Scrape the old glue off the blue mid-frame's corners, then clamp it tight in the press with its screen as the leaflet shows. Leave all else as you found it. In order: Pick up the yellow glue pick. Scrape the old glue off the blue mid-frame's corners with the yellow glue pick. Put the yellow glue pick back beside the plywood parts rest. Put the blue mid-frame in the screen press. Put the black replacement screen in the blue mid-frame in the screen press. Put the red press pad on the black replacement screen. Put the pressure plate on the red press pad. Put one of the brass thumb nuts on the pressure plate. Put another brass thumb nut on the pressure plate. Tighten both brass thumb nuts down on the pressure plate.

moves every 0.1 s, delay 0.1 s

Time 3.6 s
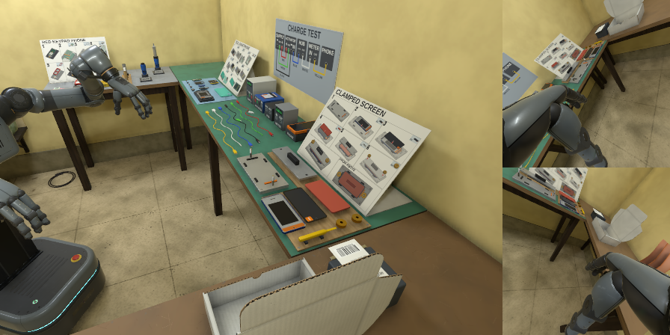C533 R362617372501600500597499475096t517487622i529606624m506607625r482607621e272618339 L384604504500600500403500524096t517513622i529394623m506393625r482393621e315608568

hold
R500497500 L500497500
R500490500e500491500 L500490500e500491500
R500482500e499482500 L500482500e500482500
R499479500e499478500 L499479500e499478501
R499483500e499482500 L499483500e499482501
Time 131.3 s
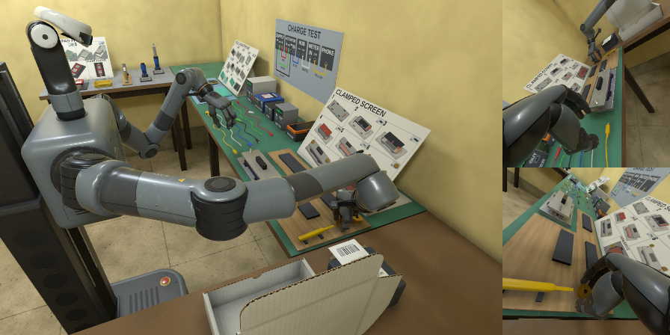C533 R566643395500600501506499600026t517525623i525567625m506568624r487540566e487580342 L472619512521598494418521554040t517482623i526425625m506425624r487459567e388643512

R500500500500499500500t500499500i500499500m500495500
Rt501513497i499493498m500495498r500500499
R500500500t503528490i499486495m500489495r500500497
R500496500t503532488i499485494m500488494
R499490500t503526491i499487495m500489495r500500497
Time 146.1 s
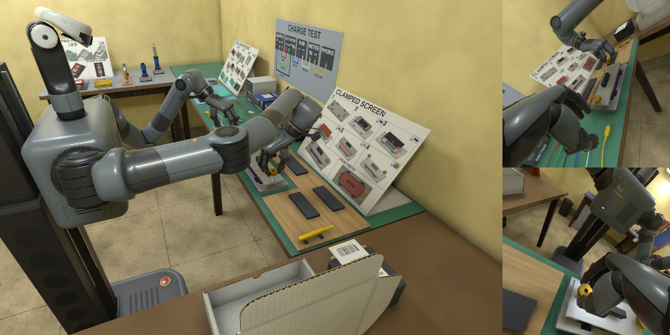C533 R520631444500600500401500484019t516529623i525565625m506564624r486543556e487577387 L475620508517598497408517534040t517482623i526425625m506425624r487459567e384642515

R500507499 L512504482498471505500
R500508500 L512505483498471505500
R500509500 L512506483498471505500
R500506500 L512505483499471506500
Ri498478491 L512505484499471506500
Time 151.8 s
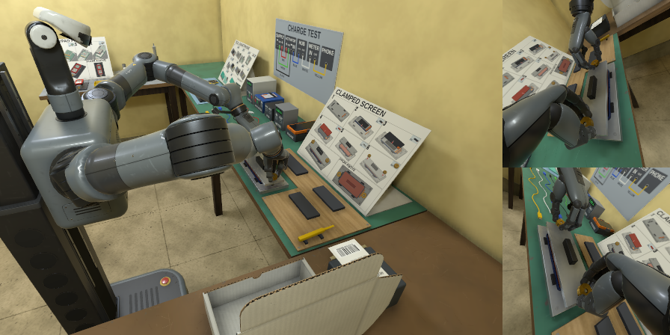C533 R519635445500600501549500587019t517529623i525565624m506564624r486543556e481552345 L498635491500600500423500564018t519468623i525436624m506433624r487458558e398568536

R502502499500544499500e506503515 L504499501500544500500
R503502500500551499500t504536484m500483493 L504499500500551500500
R503501499500555499500e508498539 L504499499500555500500
R503501499500556499500 L504499498500556500500t501465484i499516494
R503501499499556500500e504498551 L504499497500556500500e548509467
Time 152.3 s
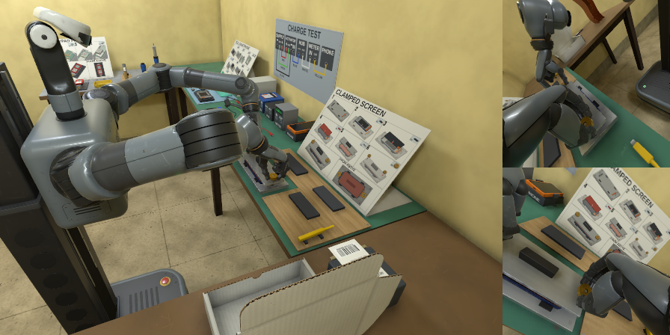C533 R519635445500600501597500522019t517529623i525565624m506564624r486543556e484553355 L498635492500600500495500600018t519469623i525436624m506433624r486458556e414577531

R502501498499556500500 L504499497500556500500e546504463
R502500498499555499500 L503500496501556500500e541502463
R501500499499545500500 L503499495501546501500e530499468
R501500499499524500500 L502499494500525501500e515497482
R500500498499507500500
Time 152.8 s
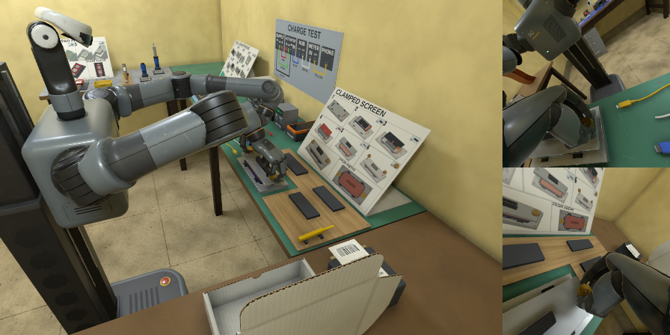C533 R520635445500600501573501432019t516529623i525564624m506564624r486543556e484555379 L499635493500600500580500560018t518469623i525436624m506433624r486458556e434579514

R500500499 L501499494
hold
hold
Rt503521493i499488496m500490496 Lt500479493i499509497m500511496
Rt500502500i500499500m500499500 Lt500498500i500501500m500501500
Rt500499500i500501500m500501500 Lt500501500i500499500m500499500
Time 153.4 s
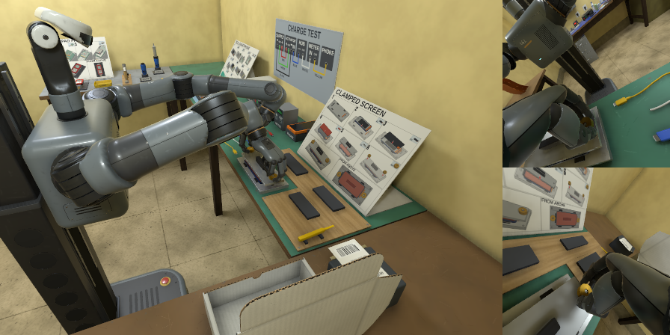C533 R520635445500600500569500427020t516528623i525565624m506564625r486543556e484555380 L499635493500600500584500555019t518470623i525436624m506433624r486458556e436579513

Rt500499500i500501500m500502500 Lt500501500i500499500m500498500
Rt500499500i500502500m500502500 Lt499500499i500499500m500497500
Rt500499500i500502500m500503500 Lt499501499i500498500m500497500
Rt500493499i501508500m500507500r500499503 Lt498508499i501492500m500492500r500501503
Rt500492499m500507500r500498506 L499499499t497509500i501490500m500495500r500501505
